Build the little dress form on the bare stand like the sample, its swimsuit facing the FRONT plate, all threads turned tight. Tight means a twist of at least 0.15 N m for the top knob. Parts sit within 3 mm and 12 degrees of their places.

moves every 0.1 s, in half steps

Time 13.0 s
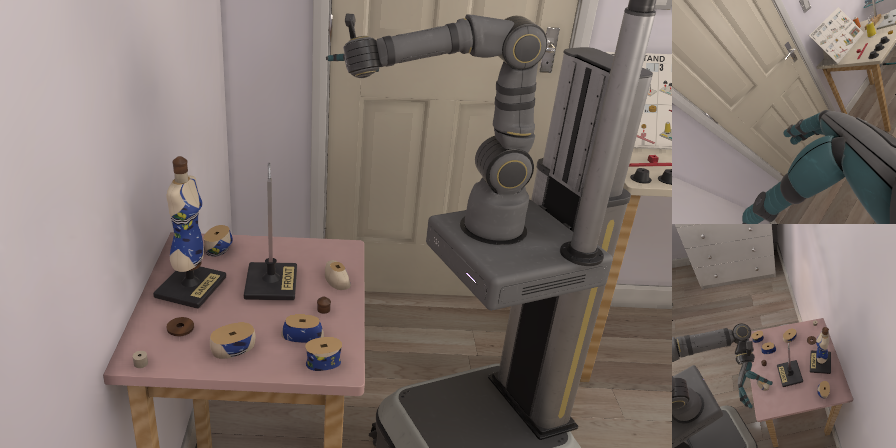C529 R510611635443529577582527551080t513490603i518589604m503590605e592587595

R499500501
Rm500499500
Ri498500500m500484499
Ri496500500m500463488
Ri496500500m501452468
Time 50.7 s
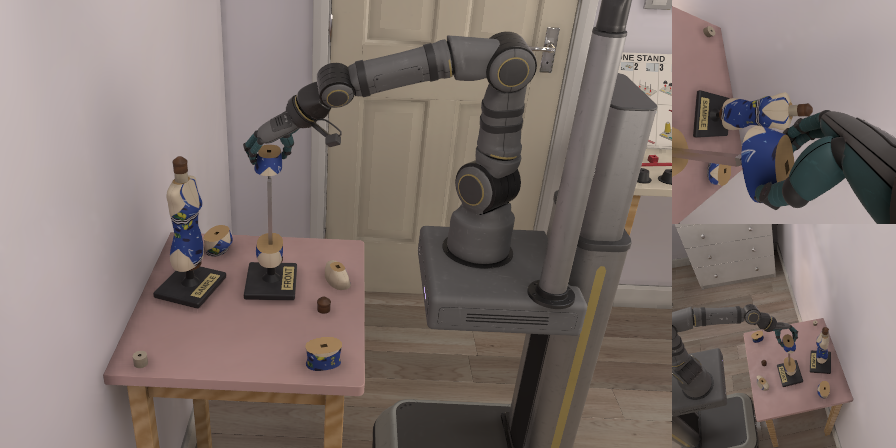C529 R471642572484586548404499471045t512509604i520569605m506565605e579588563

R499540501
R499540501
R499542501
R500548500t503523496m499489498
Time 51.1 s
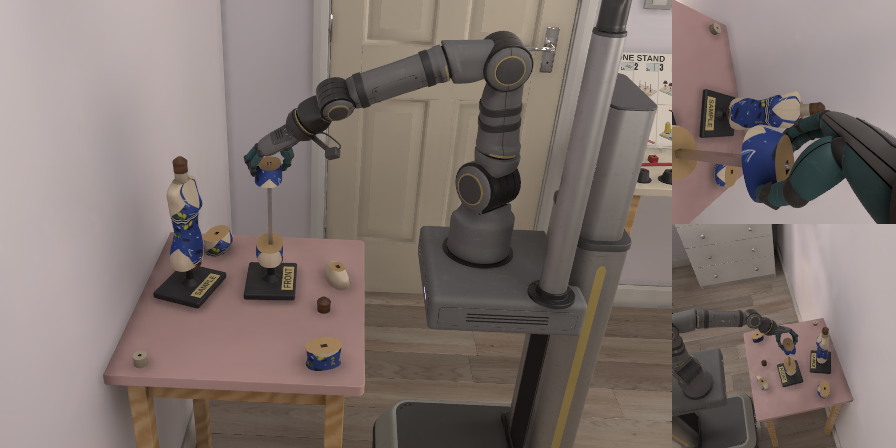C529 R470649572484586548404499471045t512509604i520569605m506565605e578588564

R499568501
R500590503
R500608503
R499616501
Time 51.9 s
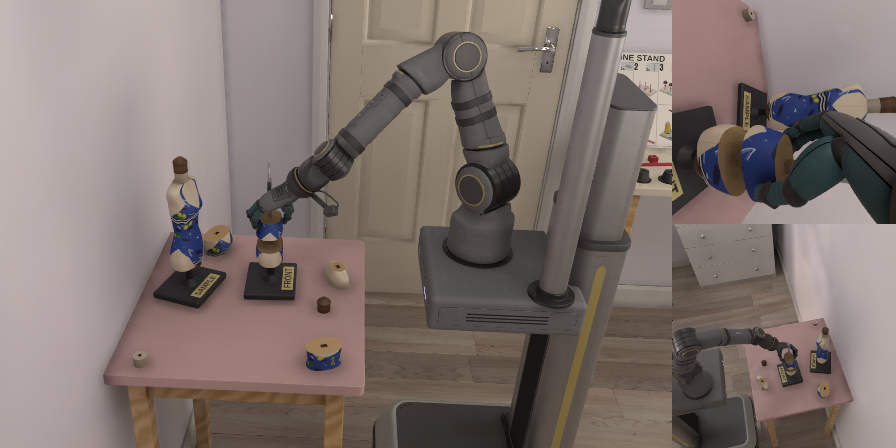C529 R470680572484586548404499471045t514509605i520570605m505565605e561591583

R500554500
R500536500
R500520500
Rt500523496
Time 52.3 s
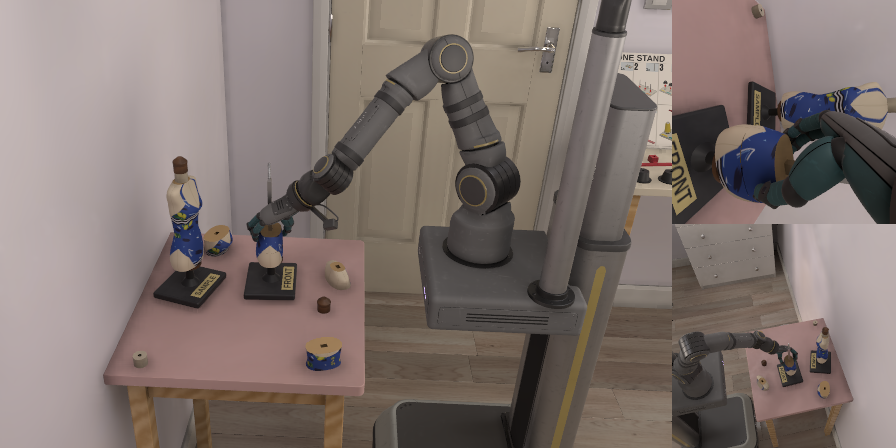C529 R470687572484586548404498471045t514509604i520570605m505565605e556594587

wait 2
Rt501518497i500490499m500491498
Rt500507500i500496500m500497500
R500500503499498499500t500499500i500501500m500501500
hold
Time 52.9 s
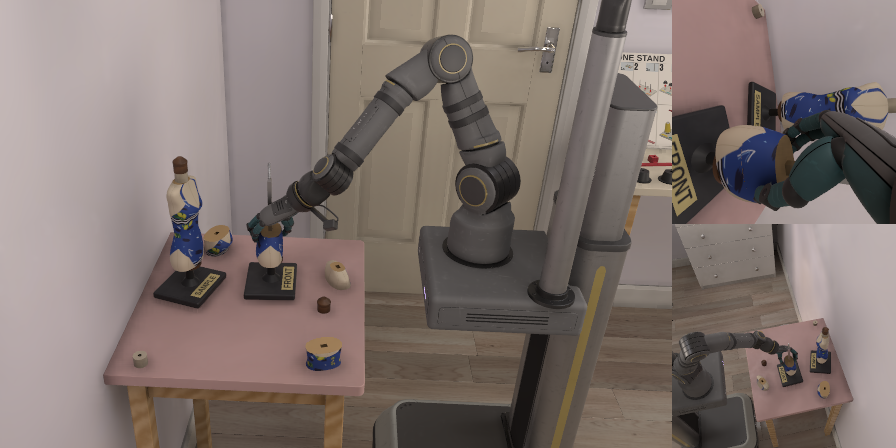C529 R470687572484586548404498471047t512508605i520570605m505565606e556594587

Rt501499500i500502500m500502500
R499498499496498499500t500498500i500502500m500502500
R502486482492496497500t500495500i500505500m500506500
R503474463483490494500t500491500i500510500m500513500
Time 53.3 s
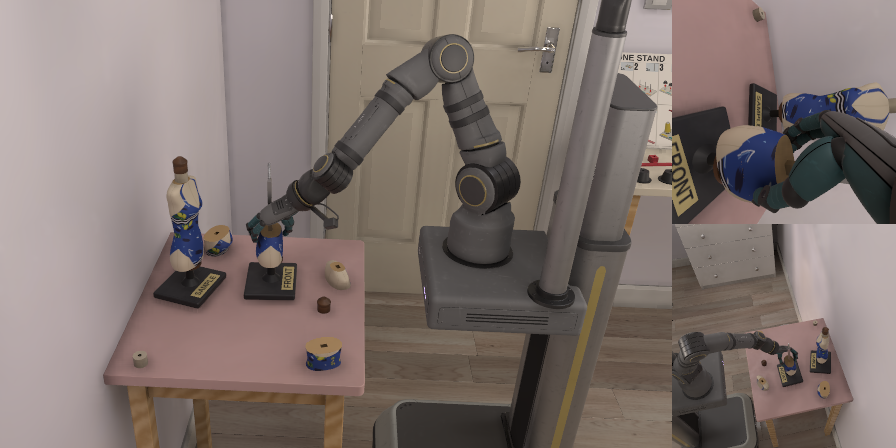C529 R471686572484587546405499470053t512505605i520573605m505569606e556594587

R509470441476482490500t500490500i500510500m500514500
R513476428470474487500
R516488422469466486500t500497500i500502500e511502523
R518496421469464486500e495518552
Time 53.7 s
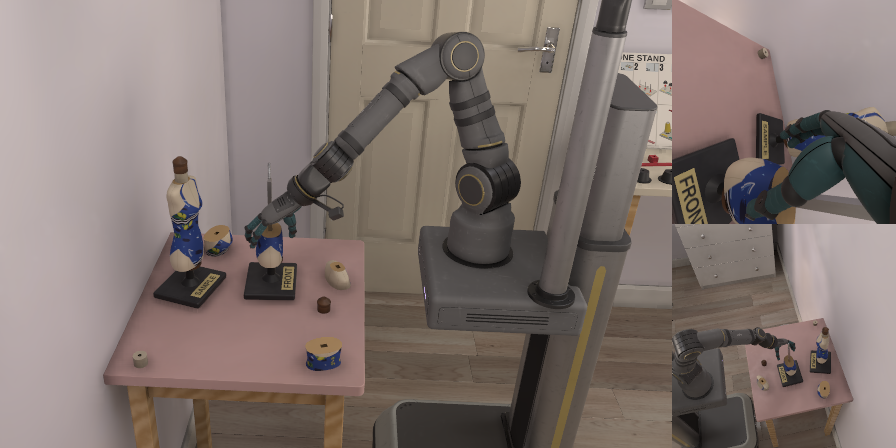C529 R473683560485594531409500458074t512496605i520583605m505582606e560592585

R519504422470462484500m501501500
R520508424470462481500
R522512425472460480500
R523512429472460480500
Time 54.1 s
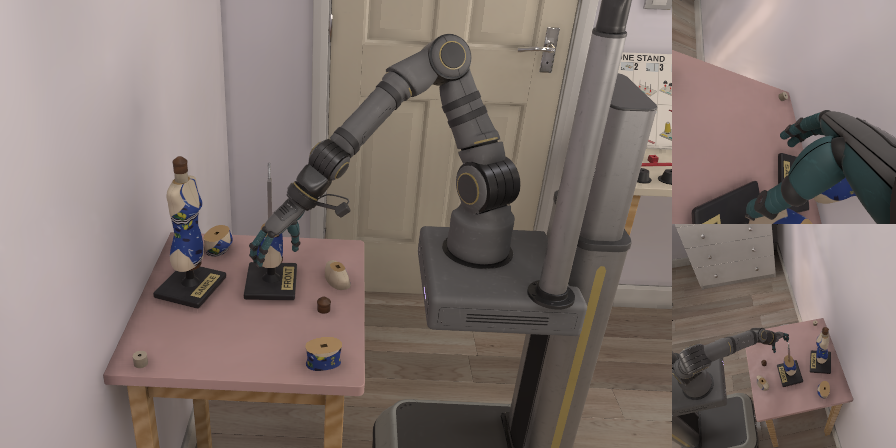C529 R476684547490599513420500440074t512496605i520583606m506583606e556599599

R525512431475460480500
R526512432476460479500
R527512434479460476500
R527512437479460473500
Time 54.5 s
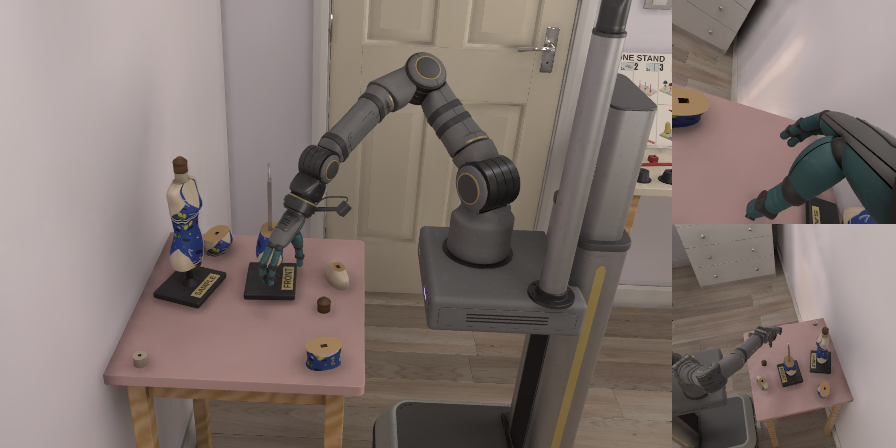C529 R481686535501600498436499423074t512496605i520583606m506583606e546614611

R527512439480460472500
R527510442482460473500
R527510445483460472500
R526510446486460472500
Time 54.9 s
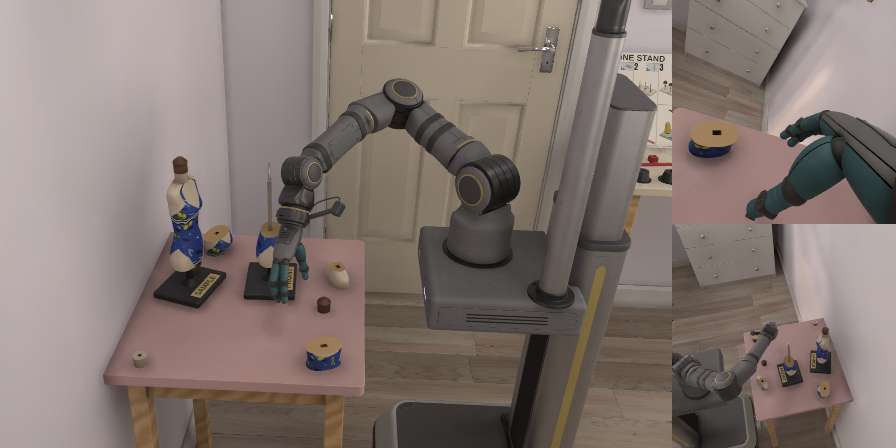C529 R486688525518598490455500411074t512496605i520583606m506583606e537629613

R524510448487460470500
R523510449490460470500
R523512452492460469500
R522516453493460470500e448558436
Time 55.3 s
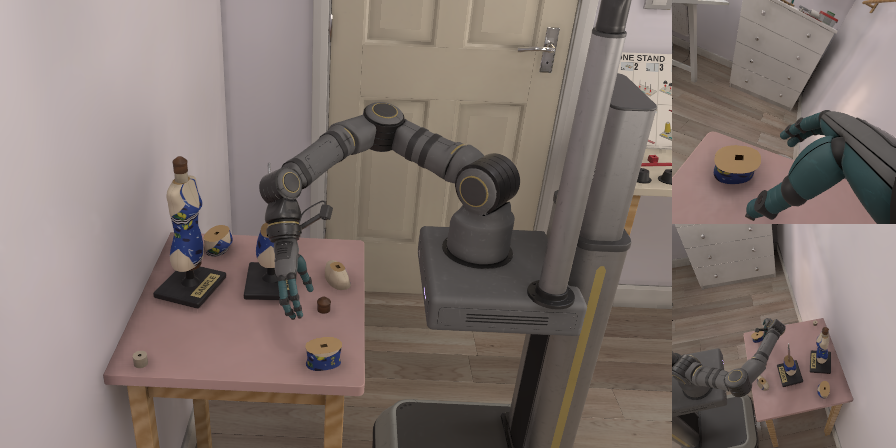C529 R491689517537593491476500403074t512496605i520583606m506583606e527640606

R519520456495462469500e451558428
R517526461497462469500e457556422
R513534465499462467500
R509540472502462470500
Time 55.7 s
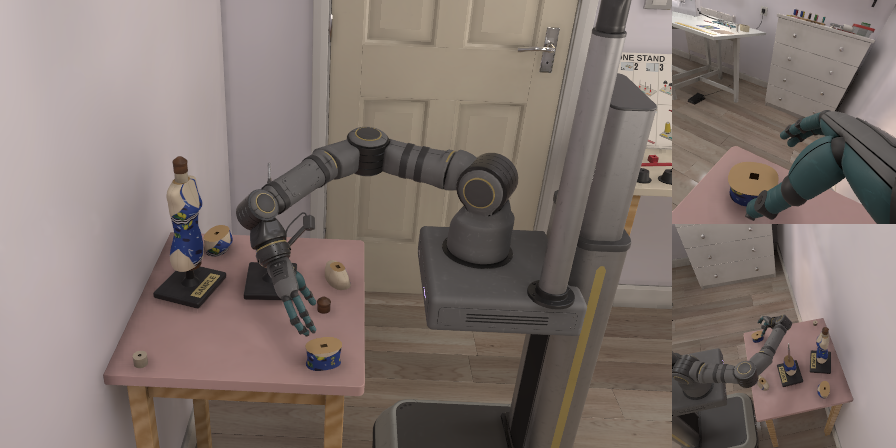C529 R494693510554584499498500400074t512496605i520583606m506583606e520649594

R506532480502474479500
R503518492500486489500
hold
hold
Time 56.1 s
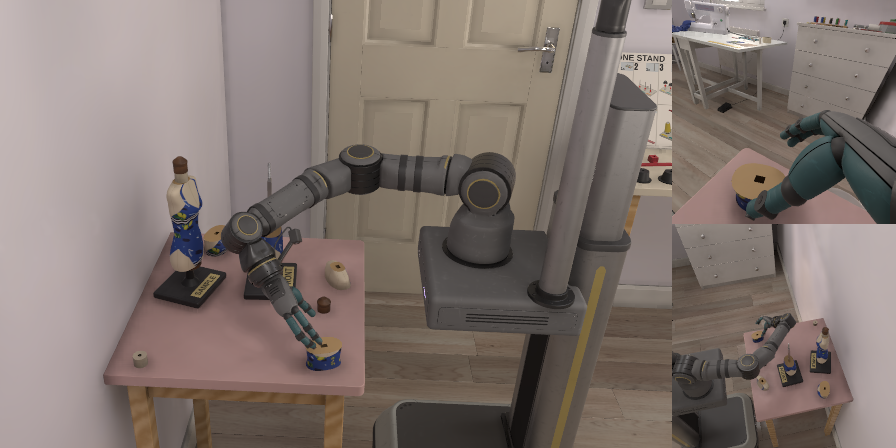C529 R495697508562579506510500400074t512496605i520583606m506583606e517653585

hold
R504510501t500502500i500498500m500498500
R507522501t500504500i500496500m500496500
R513534502t500504500
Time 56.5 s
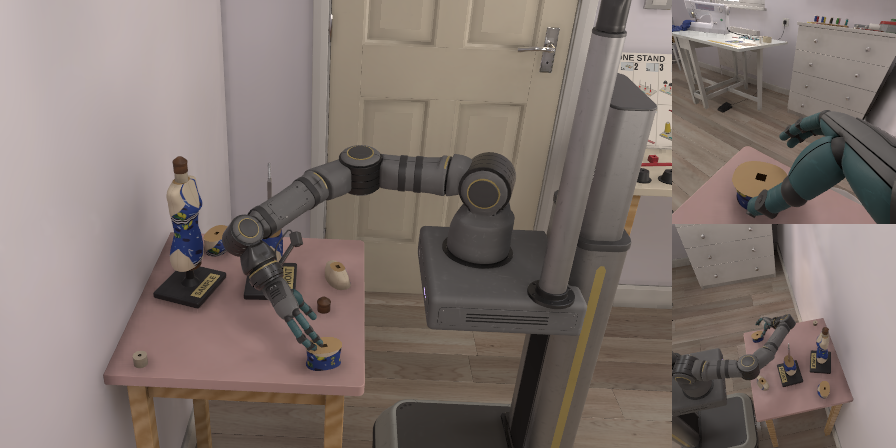C529 R496699508561579506510500400069t513499605i520580606m506580606e517654585

R514540503t500504500i500496500m500496500
R516540502t500504500i500496500m500496500
R514540503t500504500m500496500
R513536502t500504500i500497500m500496500
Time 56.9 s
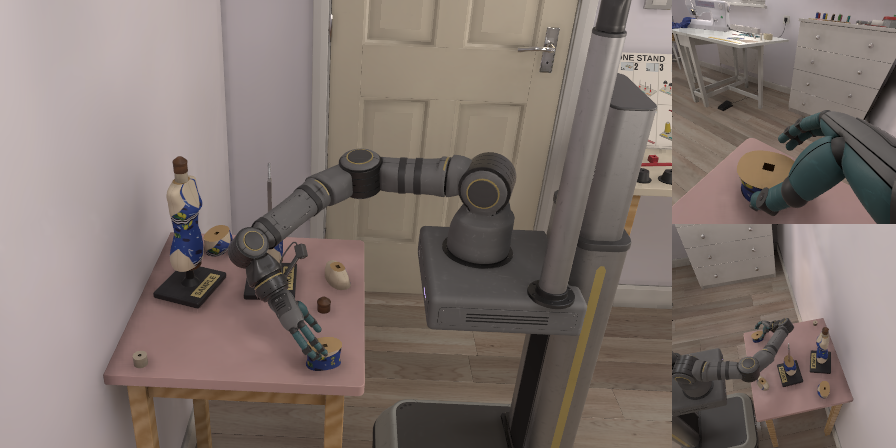C529 R498705508562579506510500400061t513502605i520576606m506576606e517657587

R511532503t500504500i500496500m500495500
R510528501t500504500m500495500
R508522503t500504500i500496500m500495500
R504514501t500504500i500496500m500495500
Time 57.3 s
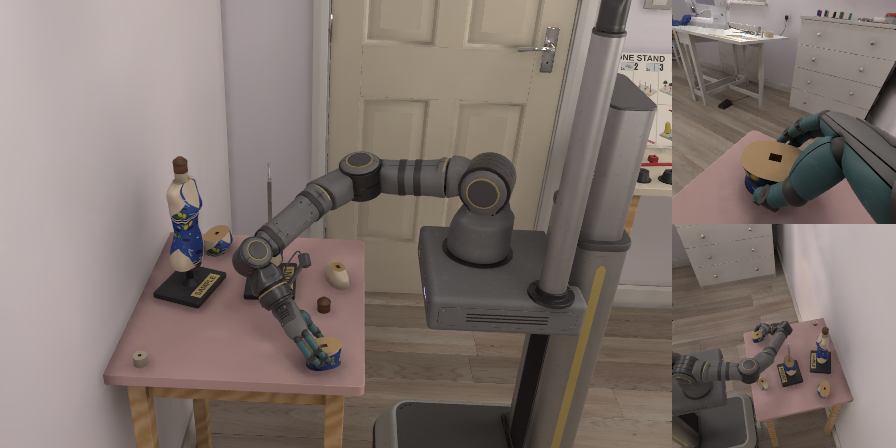C529 R500711508562579506510500400051t513507605i520571606m506570606e518659587

R503508503t500504500i500496500m500495500
R501504501t500504500i500496500m500494500
Rt500504500i500496500m500494500
Rt500504500i500495500m500494500
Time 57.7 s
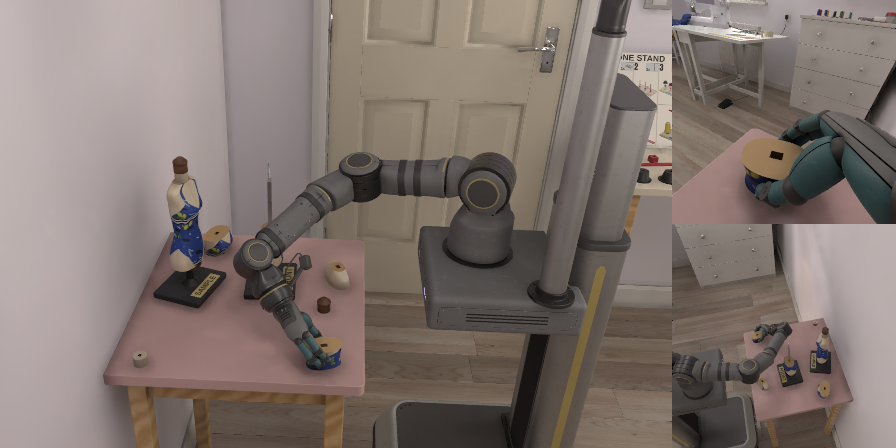C529 R500712508561579506510500400042t513511605i520566606m506564606e518659587

Rt500499500i500495500m500499500
Ri500494500m500500499
Ri500494500
Rt500506500i500498500m500496499
